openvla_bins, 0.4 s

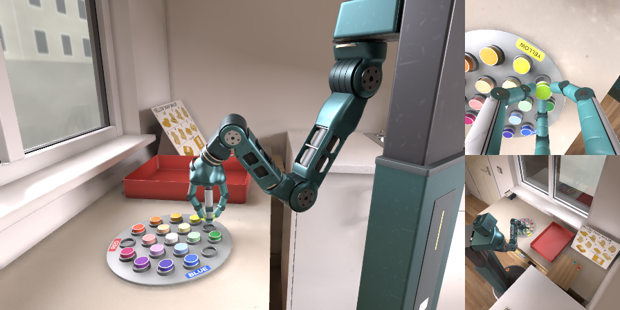R -63 158 780, 0 96 27, 92 11 -38, 24, tips 0 -21 152, 20 11 153, -15 9 152. Base. Camera 1239, -1 -96 -27

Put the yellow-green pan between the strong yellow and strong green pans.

127 140 131 129 127 127 17 128 128 128 128 128 127 128 128 129 128 128 128
